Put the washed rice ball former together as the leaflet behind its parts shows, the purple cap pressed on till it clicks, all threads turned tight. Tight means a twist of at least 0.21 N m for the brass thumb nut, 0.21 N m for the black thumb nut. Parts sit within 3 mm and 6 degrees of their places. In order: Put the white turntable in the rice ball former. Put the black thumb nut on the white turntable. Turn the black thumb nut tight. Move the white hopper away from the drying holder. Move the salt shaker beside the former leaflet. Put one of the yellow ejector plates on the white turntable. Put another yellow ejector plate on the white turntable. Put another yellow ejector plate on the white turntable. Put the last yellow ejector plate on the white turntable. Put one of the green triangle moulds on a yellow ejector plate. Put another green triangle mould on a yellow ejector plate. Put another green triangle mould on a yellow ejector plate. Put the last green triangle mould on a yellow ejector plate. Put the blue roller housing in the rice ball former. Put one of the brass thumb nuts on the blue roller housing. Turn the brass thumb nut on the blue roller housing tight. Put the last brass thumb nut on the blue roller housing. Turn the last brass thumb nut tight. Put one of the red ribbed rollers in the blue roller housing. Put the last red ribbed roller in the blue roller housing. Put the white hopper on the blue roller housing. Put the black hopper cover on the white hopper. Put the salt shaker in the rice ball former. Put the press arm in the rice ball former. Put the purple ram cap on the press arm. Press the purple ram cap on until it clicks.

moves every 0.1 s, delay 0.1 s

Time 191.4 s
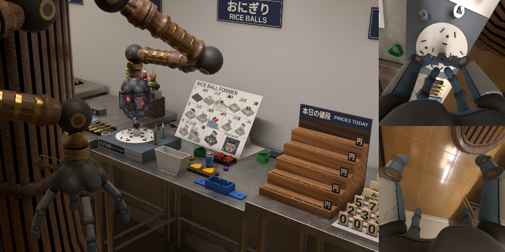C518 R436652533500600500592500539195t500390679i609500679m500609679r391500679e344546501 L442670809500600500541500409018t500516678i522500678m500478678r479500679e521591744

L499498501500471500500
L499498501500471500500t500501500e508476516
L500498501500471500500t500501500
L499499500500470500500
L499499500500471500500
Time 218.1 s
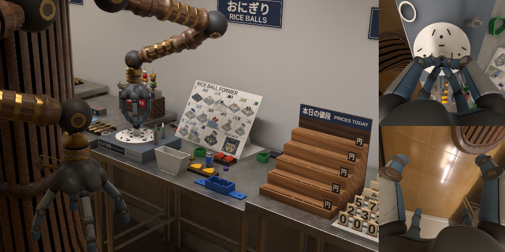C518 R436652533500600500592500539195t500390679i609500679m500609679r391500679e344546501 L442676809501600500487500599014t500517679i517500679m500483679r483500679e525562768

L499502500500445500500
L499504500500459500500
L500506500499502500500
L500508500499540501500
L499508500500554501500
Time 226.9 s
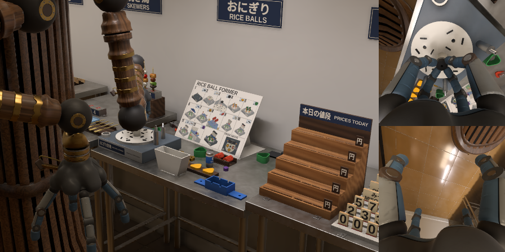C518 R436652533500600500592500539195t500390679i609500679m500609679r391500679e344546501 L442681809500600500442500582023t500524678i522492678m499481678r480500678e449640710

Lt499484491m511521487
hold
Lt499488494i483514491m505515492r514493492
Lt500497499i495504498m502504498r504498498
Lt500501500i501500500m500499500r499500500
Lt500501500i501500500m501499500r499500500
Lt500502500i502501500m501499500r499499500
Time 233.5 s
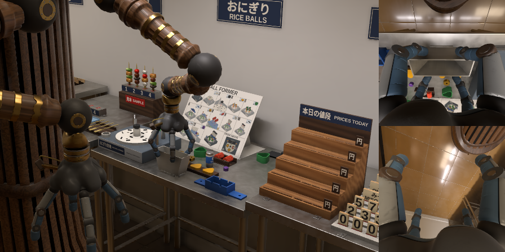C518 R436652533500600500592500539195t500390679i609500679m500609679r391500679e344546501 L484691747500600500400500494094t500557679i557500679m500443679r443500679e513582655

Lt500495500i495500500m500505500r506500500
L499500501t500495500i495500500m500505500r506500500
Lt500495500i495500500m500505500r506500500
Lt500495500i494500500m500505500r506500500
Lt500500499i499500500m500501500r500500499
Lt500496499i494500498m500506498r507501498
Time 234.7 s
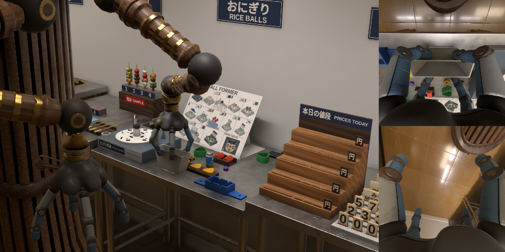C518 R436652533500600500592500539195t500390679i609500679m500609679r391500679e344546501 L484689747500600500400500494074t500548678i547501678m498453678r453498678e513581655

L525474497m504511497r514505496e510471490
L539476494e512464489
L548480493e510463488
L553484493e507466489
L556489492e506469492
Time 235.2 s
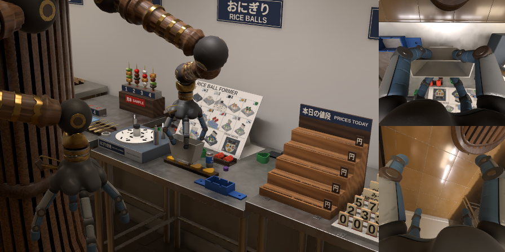C518 R436652533500600500592500539195t500390679i609500679m500609679r391500679e344546501 L501675744500600500400500494074t500548678i547501678m498453678r453498678e518566650

L556495492500500500500i487495496r514506495e505474494
L556503492e504484499
L555509492e504490501
L553515492m505512496r514507495e505496505
L551519492e505503508
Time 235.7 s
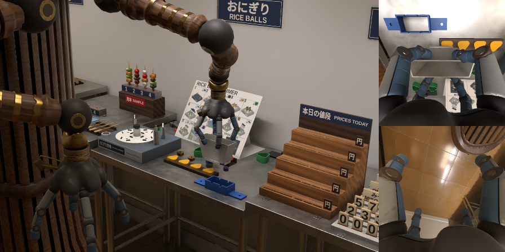C518 R436652533500600500592500539195t500390679i609500679m500609679r391500679e344546501 L532675738499600500400499494074t500548678i547501678m498453678r453498678e521554649

L546521493e504508509
L540520494i487495496m506511497r514508496e504509510
L532518495e503509509
L525516497e502509508
L517513498e502509508
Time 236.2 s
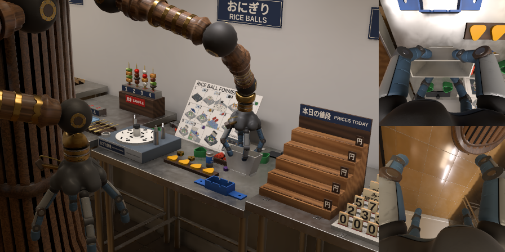C518 R436652533500600500592500539195t500390679i609500679m500609679r391500679e343546501 L557686734499600500400499494074t500548678i547501678m498453678r453499678e524558655

L509511499e500509505
L503508500i487494496r514509495e500506503
L501504501
hold
hold
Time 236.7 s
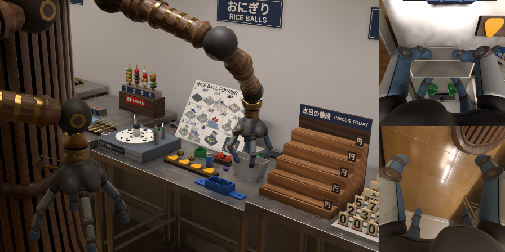C518 R436652533500600500592500539195t500390679i609500679m500609679r391500679e343546501 L563691733500600500400500494075t500548678i547501678m498453678r453499678e525561657

Li487493496m507511496
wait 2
Lt500495499i494497498m504506499r507504498
Lt500501500i499500500m500500501r500500501
Li501500500m500499500r499500500
L499500501t500502500i502499500m500498500r498501500
Lt500502500i502499500m501498500
Lt500503500i503499500m501497500r497501500
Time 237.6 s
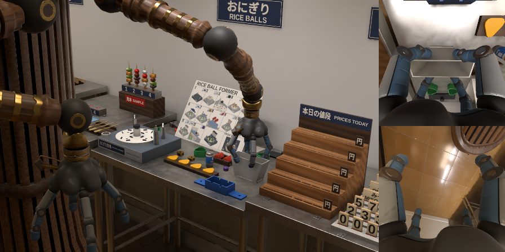C518 R436652533500600500592500539195t500390679i609500679m500609679r391500679e343546501 L563691733500600500400500494077t500549678i549502678m498452678r451498679e525561657

Lt500509500i510499500m502490500r490501500
Lt500512500i512499500m502488500r487501500
Lt500508500i509499500r491501500
hold
hold
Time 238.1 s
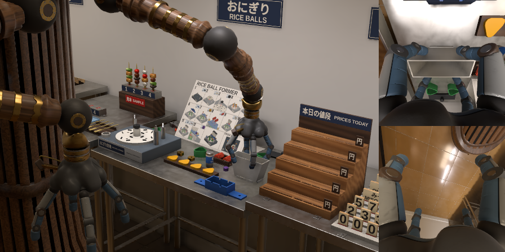C518 R436652533500600500592500539195t500390679i609500679m500609679r391500679e343546501 L562691733500600500400500494101t500561679i560500678m500440678r439499679e525561657

hold
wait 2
L499490501t500495500i495500500m500505500r506500500
L498481502t500489500i489500500m500511500r511500500
L491478507500496500500t500489500i489500500m500511500r512500500
L481479514500490500500t500489500i489500500m500511500r512500500e505484500
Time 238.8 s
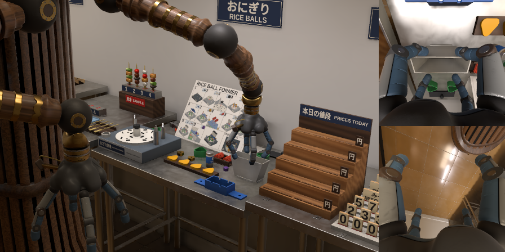C518 R436652533500600500592500539195t500390679i609500679m500609679r391500679e343546501 L562686734500600500400500493089t500554679i555500679m500445678r446500679e525559656

L471477522500484500500t500489500i489500500m500511500r512500500e508482505
L463476528500479501500t500490500i489500500m500511500r510500500e510482509
L457484533499476501500t500496500i496500500m500504500r505500500e512489516
L453496535499475500500t500497500i496500500m500504500r503500500e513498523
L457509532500477500500t500498499i497500499m500503499r504500498e511508526
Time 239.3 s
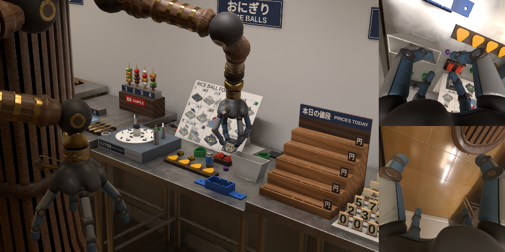C518 R436652533500600500592500539195t500390679i609500679m500609679r391500679e343546501 L543675748500600500410500457063t500541679i542500679m500458678r459500679e529550660

L463520527500480501500t500492497i488500496m500512496r513500495e509515526
L469522523500484501500t500499500i499500500m500501500r502500500e507516524
L476520518500487500500t500495499i493500498m500507498r507500498e504516520
L484516512500491500500t500503502i505500503m500496503r494500503e502512514
L489513508500495500500m500497502e501509509
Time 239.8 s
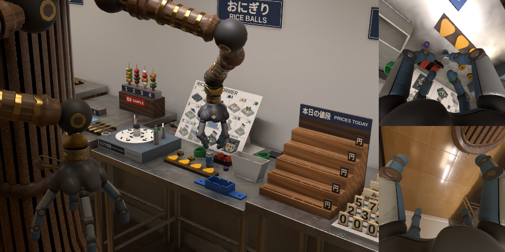C518 R436652533500600500592500539195t500390679i609500679m500609679r391500679e343546501 L525686760500600500429500430051t500536677i535500677m500465677r467500677e534557674

L494508505i505500502
L497504502
Lt500501500
L500501501
hold
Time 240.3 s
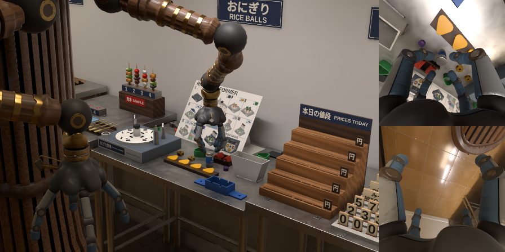C518 R436652533500600500592500539195t500390679i609500679m500609679r391500679e343546501 L523689761500600500431500428058t500539679i539500679m500461679r462500679e534560677

L500500501
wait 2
L499508501t500498500i497500500m500503500r503500500
L500515501t500495500i495500500m500505500r505500500
L500516501500499500500i495500500m500505500
L499513501t500495500i494500500m500505500r505500500
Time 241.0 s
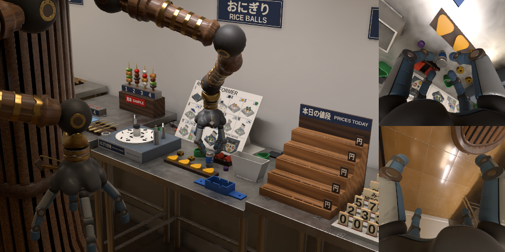C518 R436652533500600500592500539195t500390679i609500679m500609679r391500679e343546501 L524692761500600500430500428054t500537679i538500679m500463679r464500679e534563677

L499510501t500495500i494500500m500505500r505500500
L499506501i494500500m500505500r505500500e500502502
Lt500495500i494500500m500505500r505500500e501499502
Lt500495500i494500500m500505500r505500500
Li494500500m500505500r506500500
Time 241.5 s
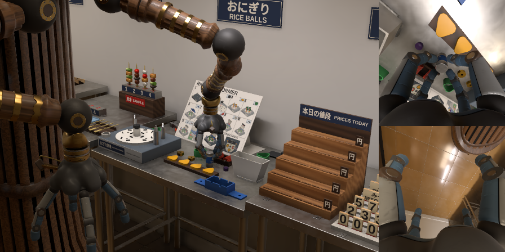C518 R436652533500600500592500539195t500390679i609500679m500609679r391500679e343546501 L524697761500600500431500428039t500530679i529500679m500471679r471500679e533566678

Lt500495500i494500500m500506500r506500500
Lt500495500i494500499m500506499r506500499
Lt500495500i499500499m500506499r501500499
Lt500498498i494500497m500505497r506500497
Lt500494496i487500494m500512494r513500494
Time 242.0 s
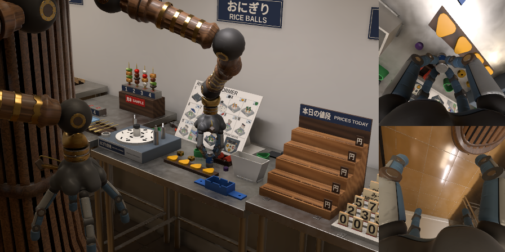C518 R436652533500600500592500539195t500390679i609500679m500609679r391500679e343546501 L524697761500600500431500428028t500524680i524500680m500476680r475500679e533566678

Lt500489493i480500490m500518490r519500490
L500494501r519500490
L499488502
L496481510500499500500
L492476520500498500500r518500491e508488512
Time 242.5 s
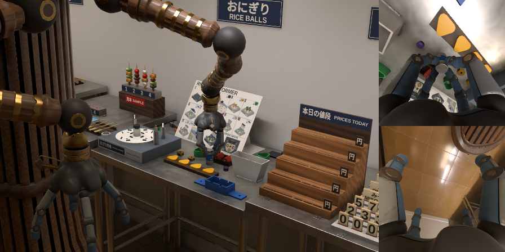C518 R436652533500600500592500539195t500390679i609500679m500609679r391500679e343546501 L523693762500600500431500427026t500523678i523500679m500477679r477500679e533564678

L488474533500496500500e511489525
L484473544500494500500e512492536
L482477551499493500500
L480484556499493500500
L479496557500493500500e504509555
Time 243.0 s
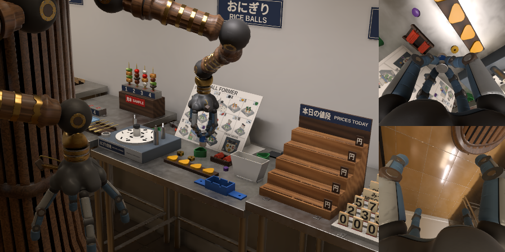C518 R436652533500600500592500539195t500390679i609500679m500609679r391500679e343546501 L516679784500600500439500421026t500523678i523500679m500477679r477500679e539560693

L479508556500493500500e499514556
L481518551500493500500e494519552
L484524544501494500500e491519544
L488525533501495500500
L492525522501497499500
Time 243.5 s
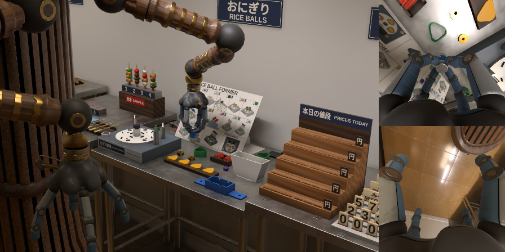C518 R436652533500600500592500539195t500390679i609500679m500609679r391500679e343546501 L506687812499600499449499414026t500523678i523500679m500477679r477500679e538568724

L495522512501498499500
L497517505
L500510501
L500504499
L500501499
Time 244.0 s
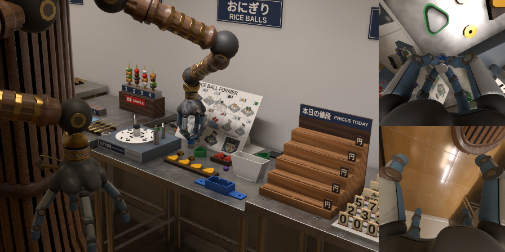C518 R436652533500600500592500539195t500390679i609500679m500609679r391500679e344546501 L504697816500600499452500412026t500523678i523500679m500477679r477500679e533576731

L499500500
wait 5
L500499500
hold
hold
L499500500
hold
Lt500492496i486499493m500513494r513501494
L499499500t500497499i495500498m500504498r505500498
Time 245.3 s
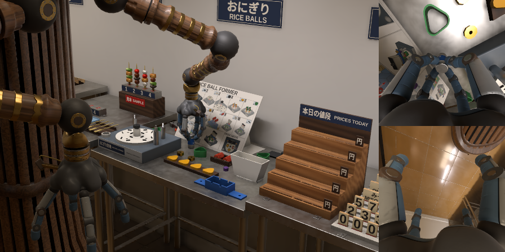C518 R436652533500600500592500539195t500390679i609500679m500609679r391500679e344546501 L504697816500600500452500412026t500523678i523500679m500477679r477500679e533576731

Lt500501500i501500500m500499500r499500500
Lt500501500i501500500m500499500r499500500
Lt500502500i502500500m500499500r498500500
Lt500502499i502500499m500498499r498500499
Lt500506499i507500499m500493499r494500499
Lt500507500i508500500m500492500r492500500
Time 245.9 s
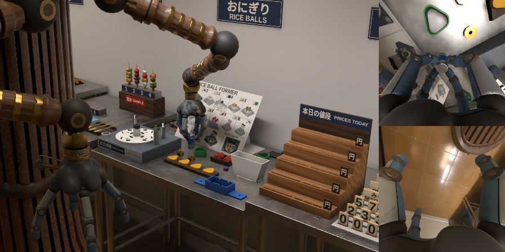C518 R436652533500600500592500539195t500390679i609500679m500609679r391500679e344546501 L504697816500600500452500412031t500526679i525500680m500475679r475500679e533576731

Lt500505501i507500500
hold
Lr499500500
hold
hold
L499494500t500504500i503500500m500496500r497500500e503494499
